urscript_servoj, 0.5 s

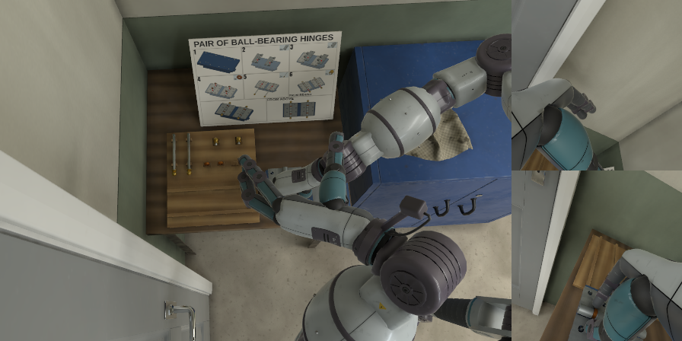R joints 55 63 -67 116 40 -48 49, 604 -233 79, 0 12 -99, 97 25 3, 11, tips 21 36 153, 23 79 155, 9 55 78. L joints 80 0 -32 121 20 -111 116, 616 -146 707, 43 -82 -37, -85 -51 14, 119, tips 21 14 152, 30 -130 154, 6 -130 154. Torso joints 550. Base. Camera 602 88 1385, 8 -27 -96, -96 -29 0
servoj([0.9524, 1.1073, -1.1667, 2.0330, 0.6992, -0.8434, 0.8613]) # right
rq_move(231) # right
set_thumb([0.021, 0.036, 0.153]) # right
set_index([0.023, 0.079, 0.155]) # right
set_middle([0.009, 0.055, 0.078]) # right
servoj([1.4039, 0.0006, -0.5569, 2.1090, 0.3565, -1.9357, 2.0262]) # left
rq_move(0) # left
set_thumb([0.021, 0.014, 0.152]) # left
set_index([0.030, -0.130, 0.154]) # left
set_middle([0.006, -0.130, 0.154]) # left
set_torso([0.550])
set_base([0.000, 0.000, 0.0000])

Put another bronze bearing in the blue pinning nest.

servoj([0.9929, 1.1021, -1.1529, 2.0086, 0.7669, -0.8602, 0.8122]) # right
rq_move(232) # right
set_thumb([0.022, 0.036, 0.153]) # right
set_index([0.023, 0.080, 0.154]) # right
set_middle([0.009, 0.054, 0.083]) # right
servoj([1.4033, 0.0009, -0.5570, 2.1074, 0.3565, -1.9340, 2.0257]) # left
set_thumb([0.021, 0.013, 0.152]) # left
